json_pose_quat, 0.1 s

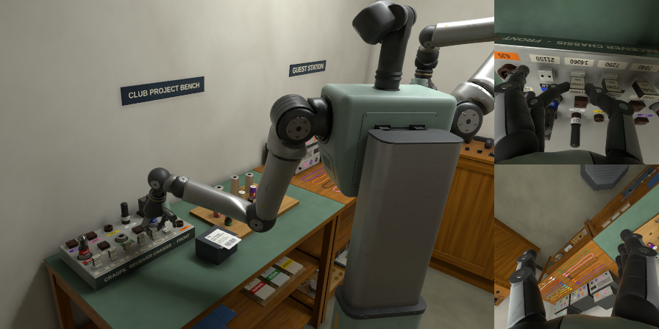R 415 -338 501, 0 0 -100, 0 100 0, 126, tips 0 -75 145, 23 74 147, 0 74 147, -23 74 147. L 336 649 96, 20 15 -97, -66 75 -2, 19, tips 0 20 144, 23 -78 145, 0 -16 146, -23 -77 145. Base. Camera -843 501 845, 91 -14 -38, -14 -99 4
{"right": {"position": [0.415, -0.338, 0.501], "rotation": [0.001, 0.000, -1.000, 0.000], "gripper": 0.126, "thumb": [0.000, -0.075, 0.145], "index": [0.023, 0.074, 0.147], "middle": [0.000, 0.074, 0.147], "ring": [-0.023, 0.074, 0.147]}, "left": {"position": [0.336, 0.649, 0.096], "rotation": [0.122, -0.350, 0.928, 0.034], "gripper": 0.019, "thumb": [0.000, 0.020, 0.144], "index": [0.023, -0.078, 0.145], "middle": [0.000, -0.016, 0.146], "ring": [-0.023, -0.077, 0.145]}, "base": [0.000, 0.000, 0.000]}

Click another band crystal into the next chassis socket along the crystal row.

{"right": {"position": [0.416, -0.339, 0.500]}, "left": {"position": [0.337, 0.648, 0.106], "thumb": [0.000, 0.020, 0.143], "index": [0.023, -0.077, 0.145], "middle": [0.000, -0.016, 0.145]}}
